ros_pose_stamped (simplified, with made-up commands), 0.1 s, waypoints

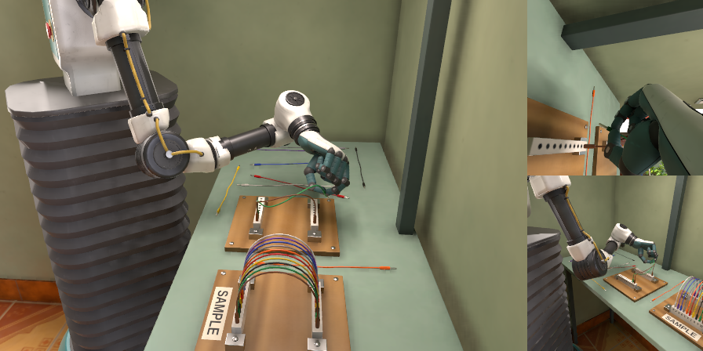R 313 -511 79, -48 -48 -73, 53 -83 20, 0, tips 18 37 106, 19 51 108, 7 45 63, -10 42 56, -22 42 51. Base. Camera -186 -1141 513, 44 78 -44, 87 -49 -1
pose: {position: {x: 0.3128, y: -0.5113, z: 0.0793}, orientation: {x: 0.903, y: 0.227, z: -0.314, w: 0.188}}
gripper: {position: 0.0000}
thumb: {thumb_x: 0.0181, thumb_y: 0.0370, thumb_z: 0.1060}
index: {index_x: 0.0191, index_y: 0.0509, index_z: 0.1085}
middle: {middle_x: 0.0065, middle_y: 0.0446, middle_z: 0.0628}
ring: {ring_x: -0.0099, ring_y: 0.0424, ring_z: 0.0559}
little: {little_x: -0.0221, little_y: 0.0416, little_z: 0.0514}
base: {forward: 0.0000, left: 0.0000, turn_left: 0.000}

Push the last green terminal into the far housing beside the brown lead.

pose: {position: {x: 0.3062, y: -0.5125, z: 0.0803}, orientation: {x: 0.864, y: 0.265, z: -0.367, w: 0.219}}
gripper: {position: 0.0008}
thumb: {thumb_x: 0.0210, thumb_y: 0.0597, thumb_z: 0.0905}
index: {index_x: 0.0251, index_y: 0.0289, index_z: 0.0875}
middle: {middle_x: 0.0065, middle_y: 0.0446, middle_z: 0.0627}
ring: {ring_x: -0.0100, ring_y: 0.0425, ring_z: 0.0556}
little: {little_x: -0.0214, little_y: 0.0407, little_z: 0.0522}
base: {forward: 0.0000, left: 0.0000, turn_left: -0.001}
